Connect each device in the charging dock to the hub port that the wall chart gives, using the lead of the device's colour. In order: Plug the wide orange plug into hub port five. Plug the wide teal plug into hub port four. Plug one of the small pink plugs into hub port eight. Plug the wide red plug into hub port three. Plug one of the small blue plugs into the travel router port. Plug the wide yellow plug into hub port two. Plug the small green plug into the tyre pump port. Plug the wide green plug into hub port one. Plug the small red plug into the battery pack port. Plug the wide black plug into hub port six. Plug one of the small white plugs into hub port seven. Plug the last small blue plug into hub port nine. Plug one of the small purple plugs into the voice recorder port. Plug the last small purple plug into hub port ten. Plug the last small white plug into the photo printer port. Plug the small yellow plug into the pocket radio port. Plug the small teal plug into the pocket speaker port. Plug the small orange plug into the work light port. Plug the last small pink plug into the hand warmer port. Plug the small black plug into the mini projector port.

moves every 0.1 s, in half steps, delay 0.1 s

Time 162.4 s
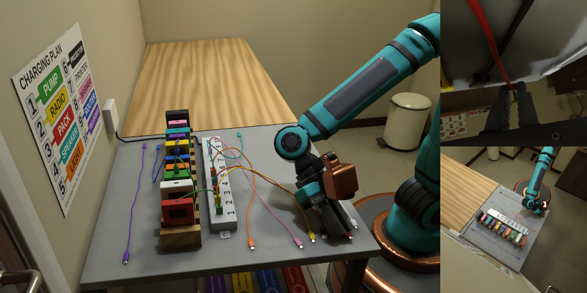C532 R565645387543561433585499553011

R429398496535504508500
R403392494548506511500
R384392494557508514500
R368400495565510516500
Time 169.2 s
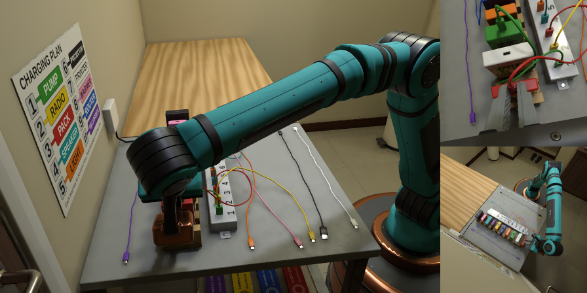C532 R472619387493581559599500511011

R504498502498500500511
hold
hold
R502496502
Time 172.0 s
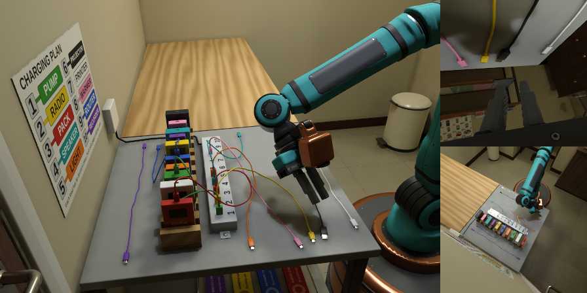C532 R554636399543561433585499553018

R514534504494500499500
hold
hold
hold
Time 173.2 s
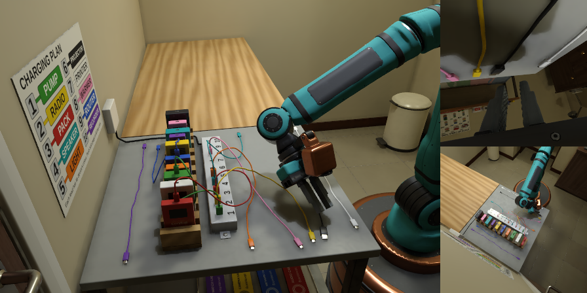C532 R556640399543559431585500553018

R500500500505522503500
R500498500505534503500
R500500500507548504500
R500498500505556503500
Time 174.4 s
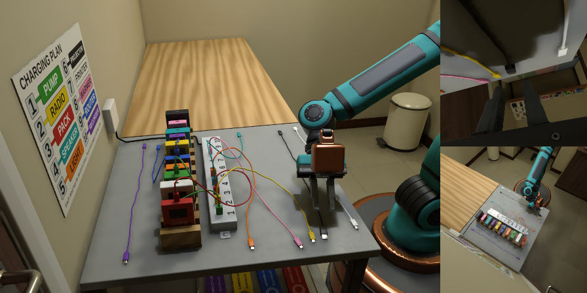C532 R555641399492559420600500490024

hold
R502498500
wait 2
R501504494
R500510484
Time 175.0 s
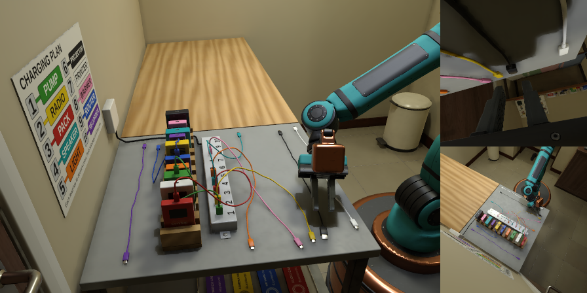C532 R555641399490559420599500488024

R501520472
R499528462
R500534464
R499534472
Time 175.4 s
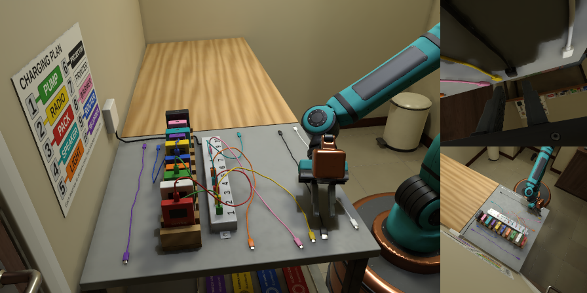C532 R555644394491559420599500488024

R500528484
R499520494
R502512498
hold
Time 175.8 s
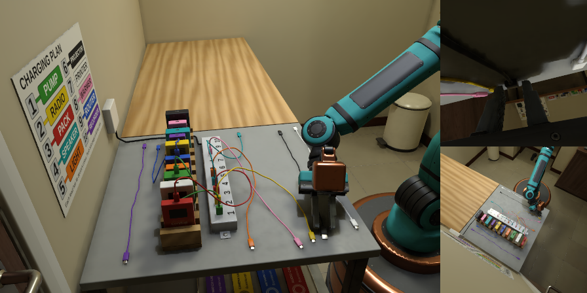C532 R554649391490559420599500488024

hold
R502500500
R502500500500500500476
hold
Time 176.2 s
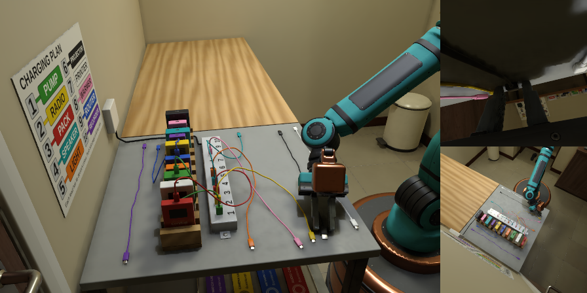C532 R554649391490558419599500488016

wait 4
R502492500
R500480502
R495458507501504492500
R486434516502512482500
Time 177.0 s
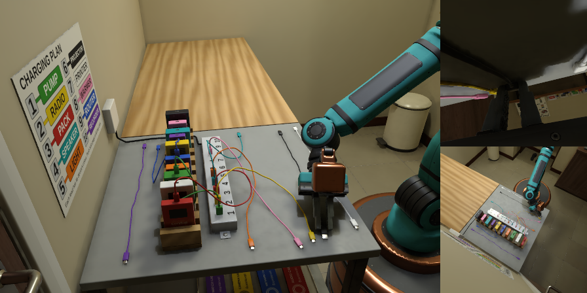C532 R554648391490559419599500488015

R471414528502524466500
R455402541501534451500
R442402551502544439500
R433408558503550430500
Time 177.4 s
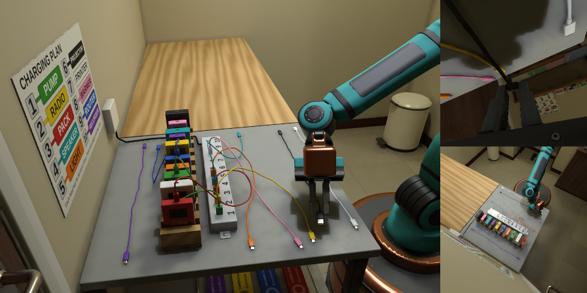C532 R549635396492561421595482476015

R431424562503556426500
R429438566503558424500
R430450565505560424500
R428456566504560424500
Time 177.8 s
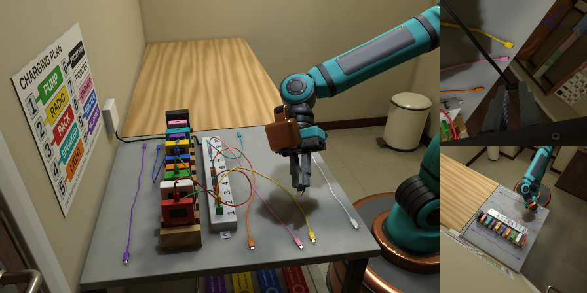C532 R538624405494565424570449450015

R426460565507562425500
R428462564506562426500
R428462565509564428500
R428462564509564429500
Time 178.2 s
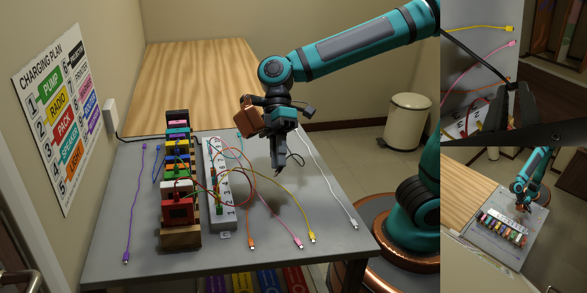C532 R528618414497569427531432434015

R427462563508566430500
R427464564509566431500
R428468566511568431500
R429474564512568432500
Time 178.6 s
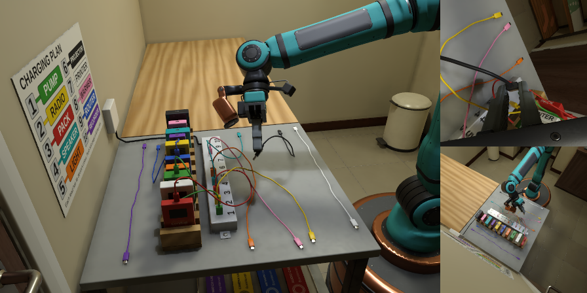C532 R517613424499573431479433429015

R429482565512570432500
R429494563511570434500
R428510564512570436500
R428528565513570437500
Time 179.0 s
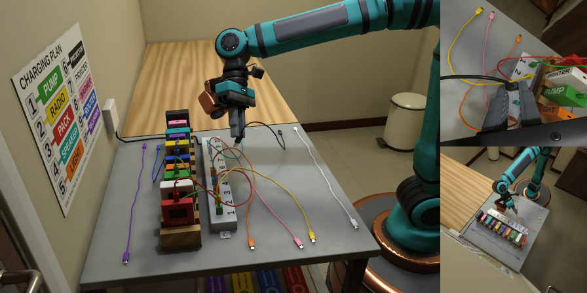C532 R504610436502577436428457445015

R431550562513568439500
R436570556514564444500
R449584546512554455500
R462588534510542468500
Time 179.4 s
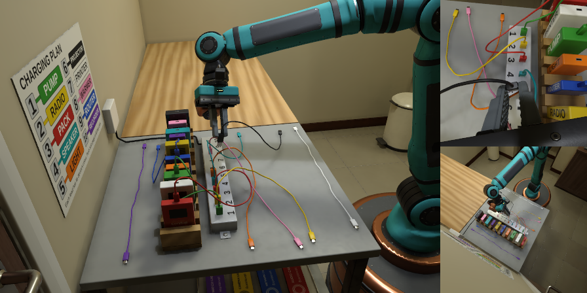C532 R493618445506580440404488474015

R479582520506526481500
R490572510
R497552504
R500534500500502498500
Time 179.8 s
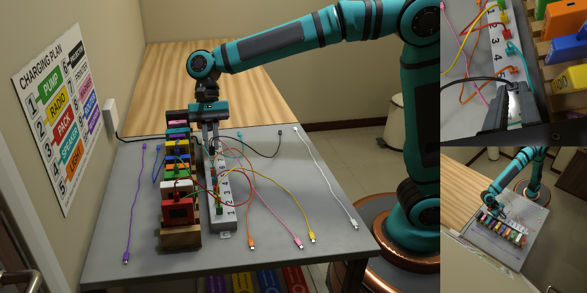C532 R489631449506581442401499489015

R500518500
hold
hold
hold
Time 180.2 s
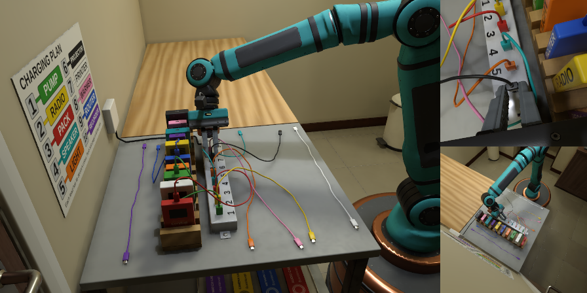C532 R489634449506581442401500489015

hold
R502500498
R504504498
R504508498
R504510500
R502512500
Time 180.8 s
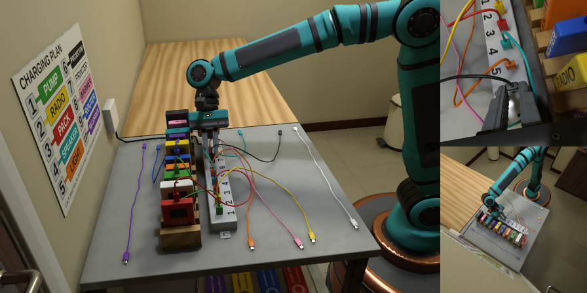C532 R489635449506581442401500489015

R502512500
R502514498
R502512498
R502514498
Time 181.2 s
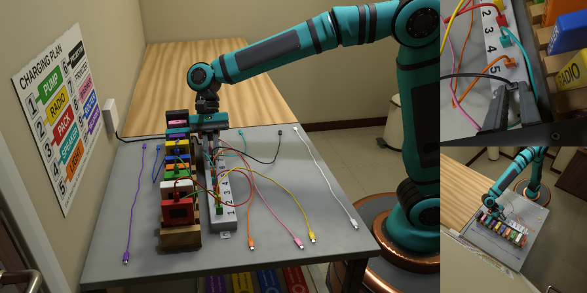C532 R489637449506581442401500489015

R502518496
R502524496
R502528496
R500498498500500500500
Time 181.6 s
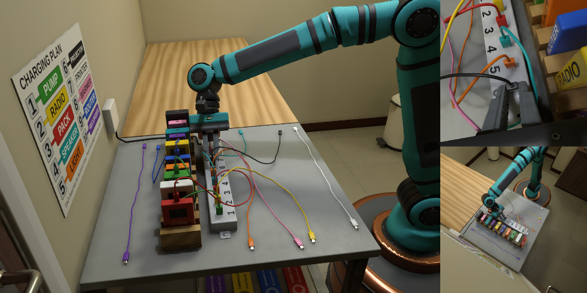C532 R489637449506580440401499489015

hold
hold
hold
hold
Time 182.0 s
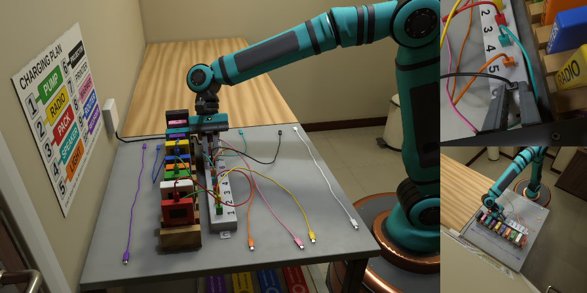C532 R489638449506580441401500489015

hold
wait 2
R502498500502500500500
R502500500504500500500
R502504498
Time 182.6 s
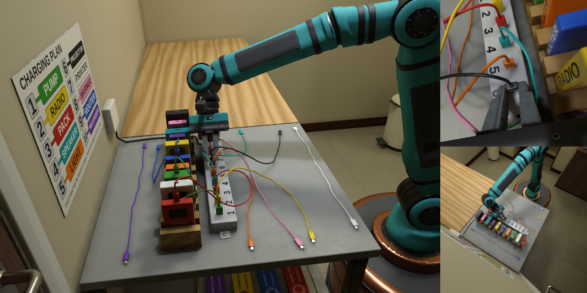C532 R489637449506580441401500489015

R502506498
R502510496
R502514496
R502514496
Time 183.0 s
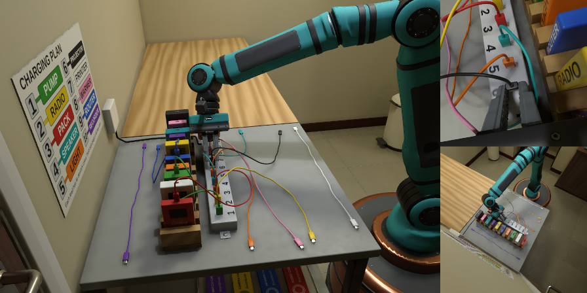C532 R489638449506581442401500489015

R502514496
R502514496
R502514496
hold
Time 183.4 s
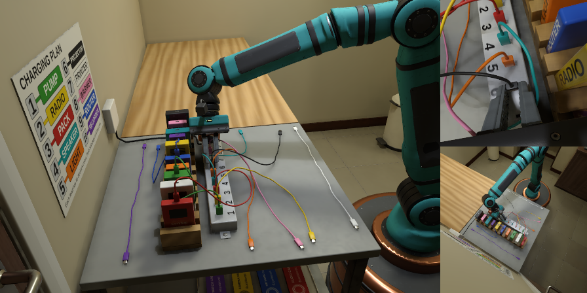C532 R489640449506581442401499489015

R502510496
R502500498
R502496498
hold
hold
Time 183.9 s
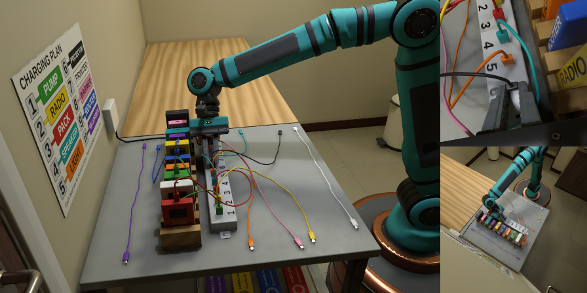C532 R489640449506581442401500489015

R502496498500500500511
hold
hold
hold
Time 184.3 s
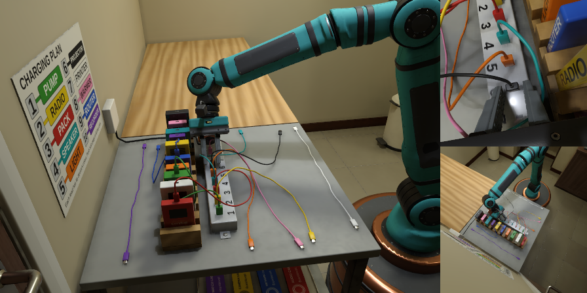C532 R489640449506581442401500489026

R502496500
R502490504
R501480510
R500460520
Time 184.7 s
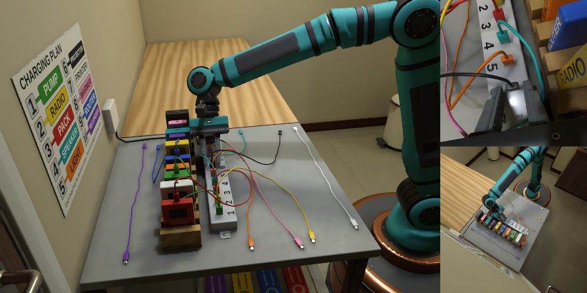C532 R489639450506581442401500489026

R501442530502500500500
R514426542508500501500
R533422550520500502490
R564436561538500506500
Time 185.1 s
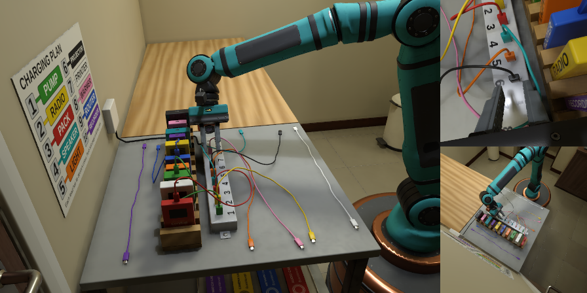C532 R490630455506583445401500489016

R593458572557498508500
R621488586573498510500
R638508596585498511500
R649522603591498510500
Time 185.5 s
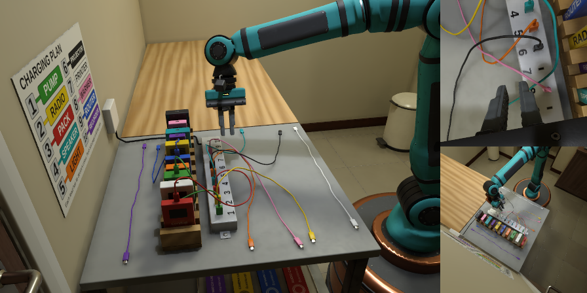C532 R503626466503595469401499489016

R653524606595500511500
R652524608595498511500
R653522607595498511500
R655518607595498511500
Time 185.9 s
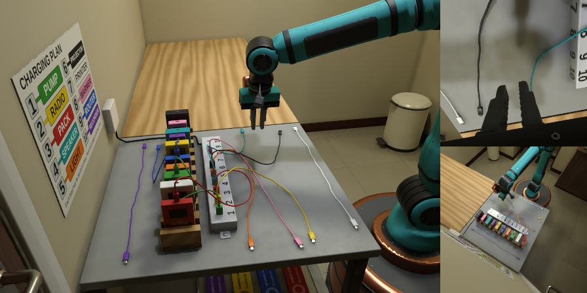C532 R529630484496597524401499488016

R653516603595498512500
R644518594591498511500
R628524585581498510500
R601534563563498508500
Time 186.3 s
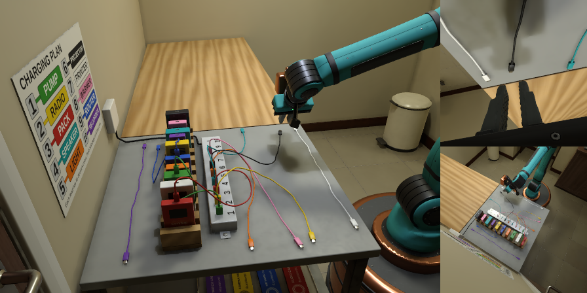C532 R552633500491574566401499487016

R573540546546498506500
R543540526528500502500
R522534513
hold
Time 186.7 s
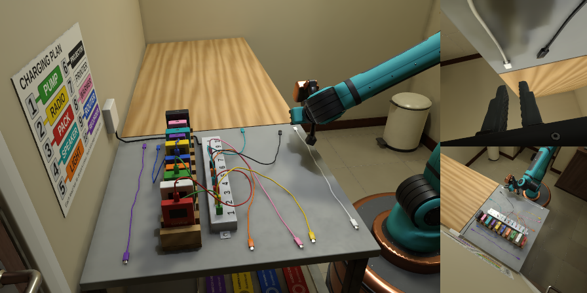C532 R561639505489559580401500486016

R506510501
hold
hold
hold
R501504508500500500505
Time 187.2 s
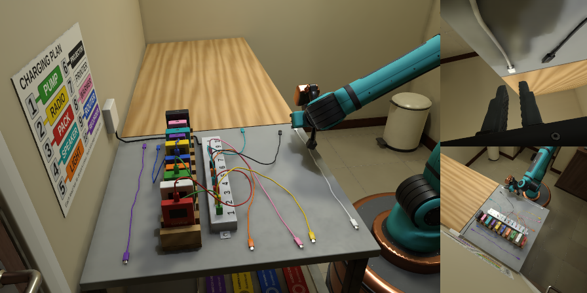C532 R561641506489559580401500487016

R500510518
R498520532500502500500
R496530542500504502500
R497536540
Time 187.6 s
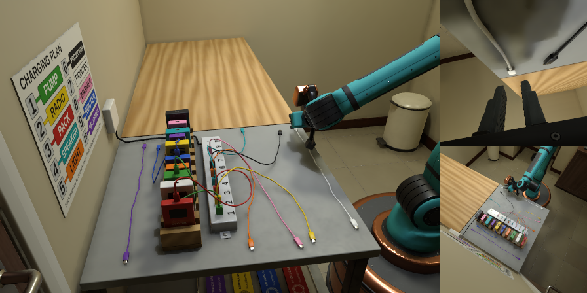C532 R561643509490559580401500487021

R498536532
R500530518
R501522508
R502512502
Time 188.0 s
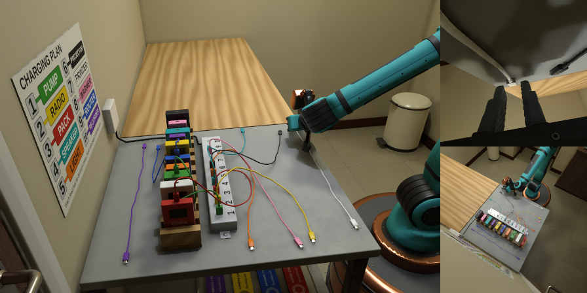C532 R560649514490559580401500488021

hold
hold
R502500500500500500479
hold
hold
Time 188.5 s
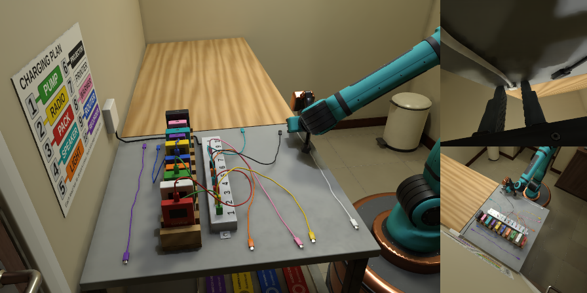C532 R560649514491559581401500489011

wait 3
R500494502
R498482500498500500500
R493462495494500499500
R483438486488500499500
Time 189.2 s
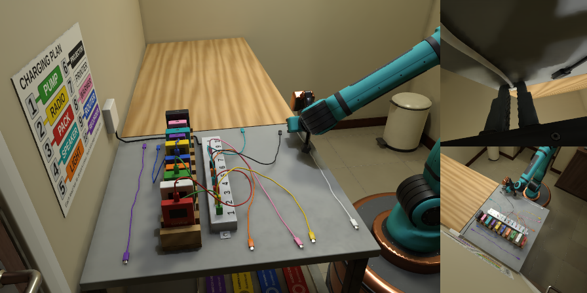C532 R560648514491559580401500488011

R467418474478500499500
R446404460466500498500
R422406443452500497500
R403416429438500495500
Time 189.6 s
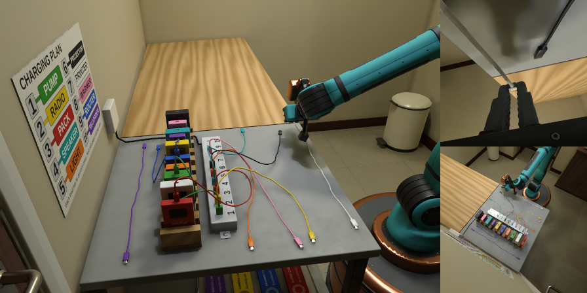C532 R555636510491568573401499489011

R385436413428500494500
R374454404420498493500
R366468397416498493500
R363476393412498493500
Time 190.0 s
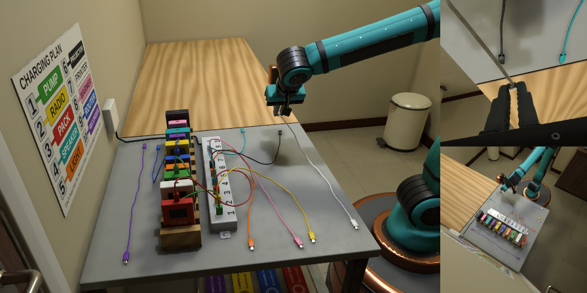C532 R537626496495590543401499489011

R359478390410500492500
R359476390410500492500
R357476388410500492500
R361476391410500492500
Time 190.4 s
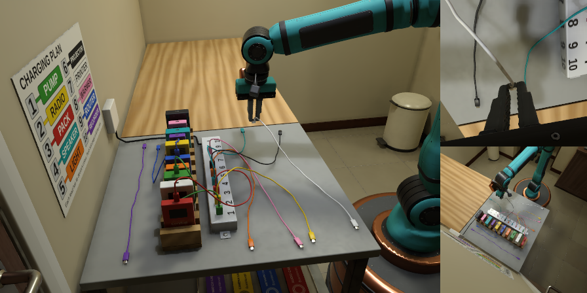C532 R515623480499600498401499490011

R368486397414500493500
R381502409422500494500
R407524428438502496500
R433544447454502497500
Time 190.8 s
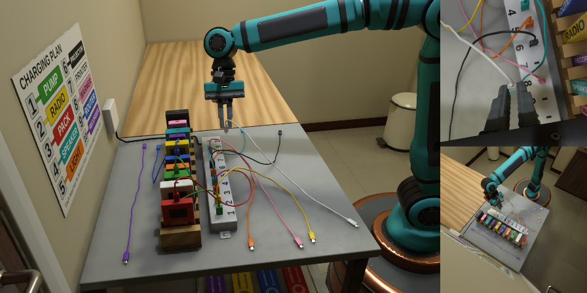C532 R495621464503590456401498490011

R461556468472502499500
R482558482
R495546493
R500532498
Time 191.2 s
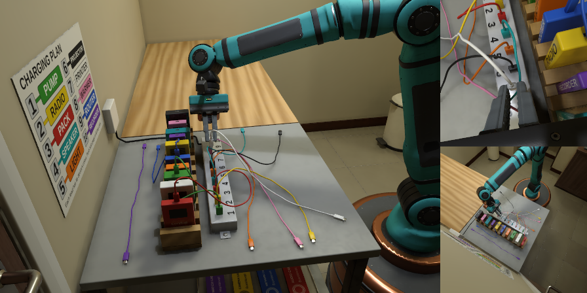C532 R488630459503581442400497491011

hold
hold
hold
hold
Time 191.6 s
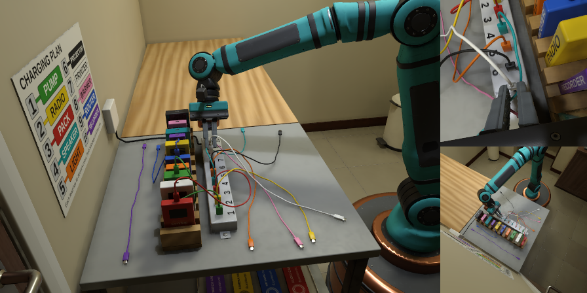C532 R488633459503581442400497491011

R502498498
hold
R502502498
R502506498
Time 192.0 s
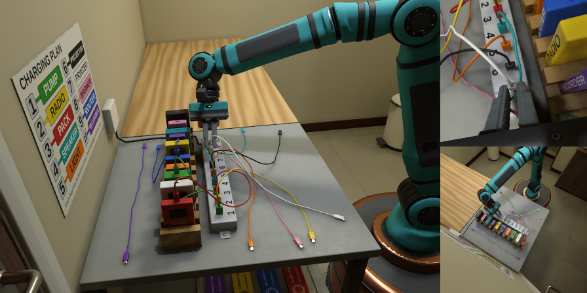C532 R488633459503581442400497491011

R502510498
R502512498
R502512498
R502512498
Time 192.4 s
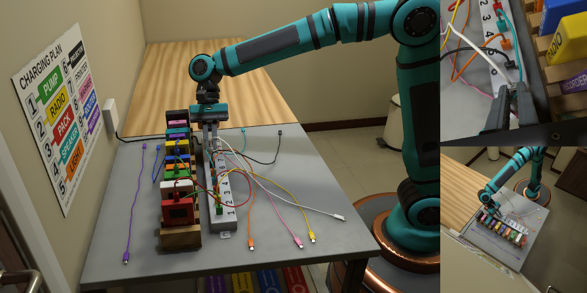C532 R488635459503581442400497491011

R502512500
R502512500
R500512500
R500512498
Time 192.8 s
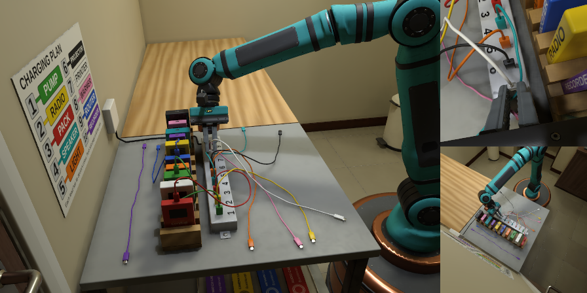C532 R488637459503581442400498491011

R500512498
R502512498
R502512498
R502514498
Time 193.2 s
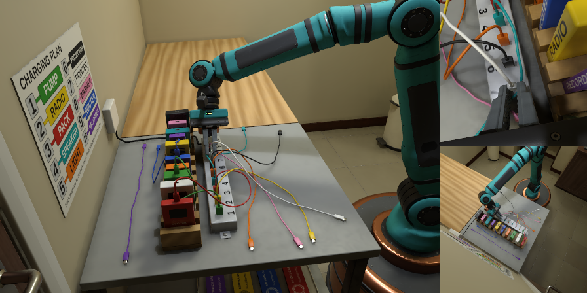C532 R488639459503581442400497491011

R502516496
R502518496
R500516496
hold
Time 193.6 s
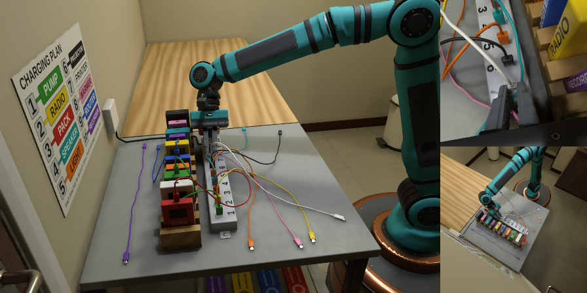C532 R488640459503581441400497491011

R502504498
R502500498
hold
hold
R502498498500500500500
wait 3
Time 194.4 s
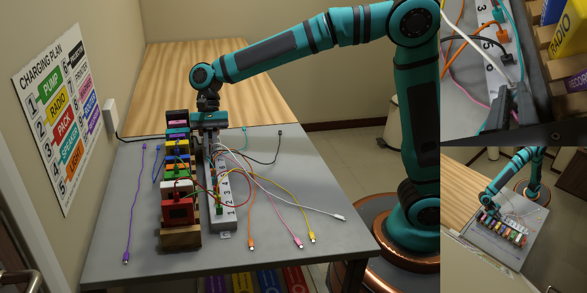C532 R488640459503581441400498491011

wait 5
R502498498500500500511
hold
hold
hold
R502494500
R501490506
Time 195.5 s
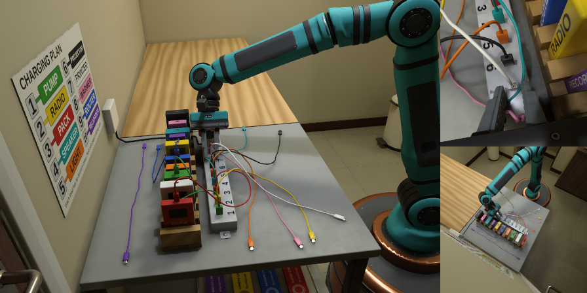C532 R488641459504581441400498491022

R501478512
R498458524
R495434532504500498500
R485414537514502495500
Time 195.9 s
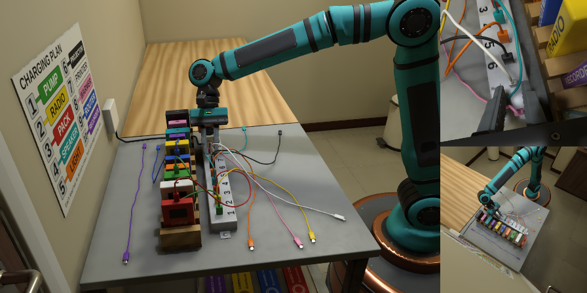C532 R487636461504581441400498491022

R470402537527504492500
R451404536547508486500
R433414534564512483500
R415428534580516480500
